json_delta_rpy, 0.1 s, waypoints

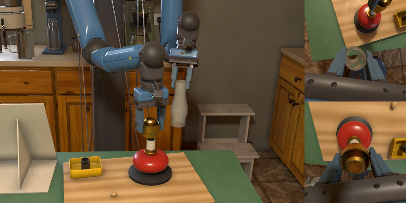R 581 -98 175, 0 0 -100, -3 -100 0, 57. L 474 62 256, 36 -28 -89, -62 -79 0, 39. Base. Camera 1519 -536 643, -85 40 -35, 42 91 3

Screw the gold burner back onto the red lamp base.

{"right": {"position": {"x": 4.1, "y": 2.1, "z": -3.0}, "rotation": {"roll": -0.1, "pitch": -0.2, "yaw": 0.5}, "grip": 0.50}, "left": {"position": {"x": -1.5, "y": -0.7, "z": 1.3}, "rotation": {"roll": 0.1, "pitch": 0.1, "yaw": -0.6}, "grip": 0.32}, "base": {"forward": -0.6, "left": 0.2, "turn_left": 0.0}}
